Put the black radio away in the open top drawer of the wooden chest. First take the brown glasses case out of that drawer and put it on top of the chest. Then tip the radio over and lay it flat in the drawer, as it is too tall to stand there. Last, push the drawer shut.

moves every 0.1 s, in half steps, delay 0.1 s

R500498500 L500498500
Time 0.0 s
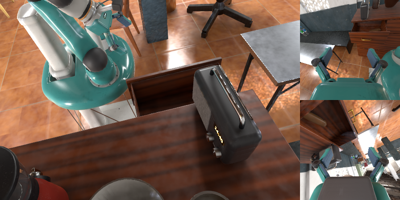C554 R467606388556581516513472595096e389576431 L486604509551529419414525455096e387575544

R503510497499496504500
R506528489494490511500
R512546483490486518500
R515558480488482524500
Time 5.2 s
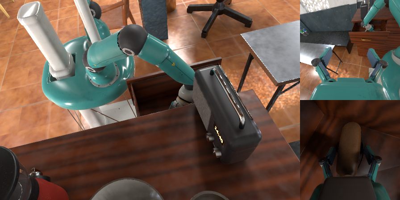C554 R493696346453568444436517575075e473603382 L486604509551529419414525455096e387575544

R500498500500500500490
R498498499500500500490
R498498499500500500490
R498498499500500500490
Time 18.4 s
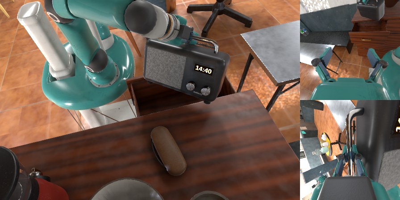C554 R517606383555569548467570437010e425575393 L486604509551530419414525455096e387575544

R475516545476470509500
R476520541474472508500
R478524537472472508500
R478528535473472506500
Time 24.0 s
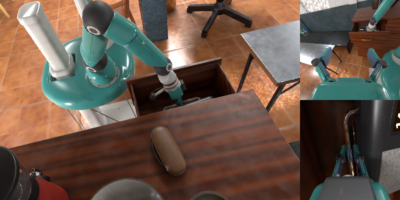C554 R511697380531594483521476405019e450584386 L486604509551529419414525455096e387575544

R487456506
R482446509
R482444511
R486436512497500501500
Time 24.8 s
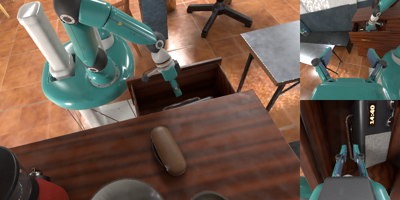C554 R505671385529593476520470407019e431576392 L486604509551529419414525455096e387575544

R495412549473506506500
R495430561469506505500
R494452572467506504500
R494484578467508504500
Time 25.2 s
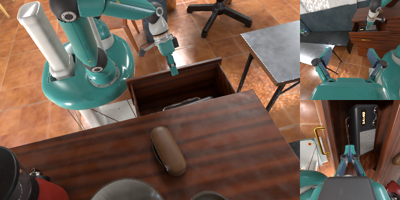C554 R503655397525586457518452414000e428575393 L486604509551529419414525455096e387575544

R493512582467508504500
R491538581467508504500
R488556576467508504500
R493564554470506503500
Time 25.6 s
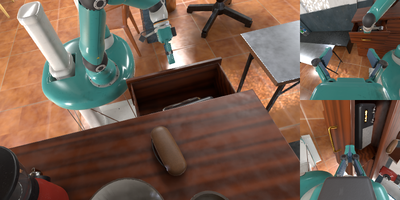C554 R501659414520574436515433427000e446576406 L486604509551530419414525455096e387575544

R497562528477504501500
R502538494487504500500
R503512472
R502498475
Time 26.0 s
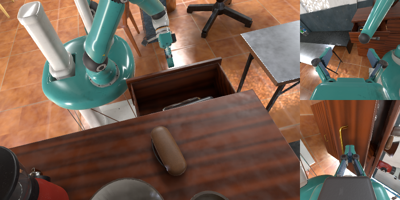C554 R501670418516563424513423438000e462582421 L486605509551530419414525455096e387575544

hold
hold
hold
R506496481501500503500
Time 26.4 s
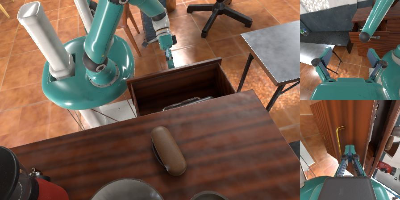C554 R502670416517564425513423438000e462581419 L486604509551529419414525455096e387575544

R511494459
R512494443
R513498435
R516498423
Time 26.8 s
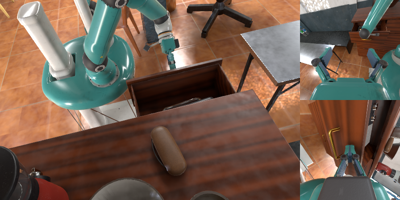C554 R504669406516565425514424437000e460581412 L486604509551529419414525455096e387575544

R518498411
R519498407
R519498409
R518498411
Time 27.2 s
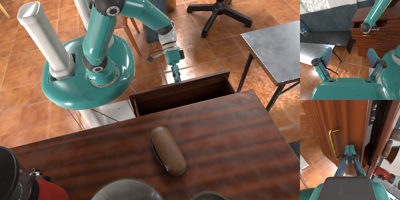C554 R508669387516565425514424437000e456581402 L486604509551529419414525455096e387575544

R520498412
R520498412
R519498416
R514498429
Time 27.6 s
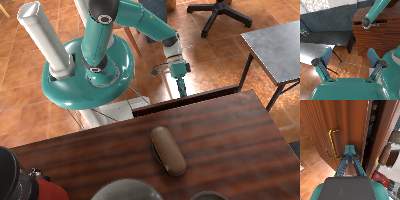C554 R512669368516565425514424437000e454582395 L486604509551529419414525455096e387575544

R512498443
R510498457
R508498463
R507498466
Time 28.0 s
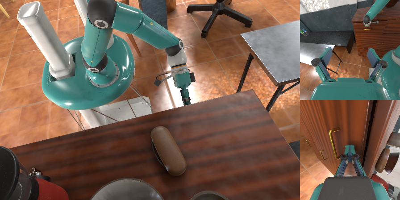C554 R514669358516564425514424437000e453583391 L486604509551529419414525455096e387575544

R507498473
R503498484
hold
hold
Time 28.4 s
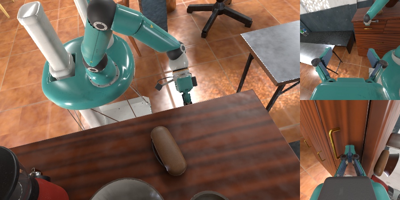C554 R515669354516564425514424437000e453583391 L486604509551529419414525455096e387575544

R497486516
R492474537500500500540
R487466559500500500540
R484460568500500500540
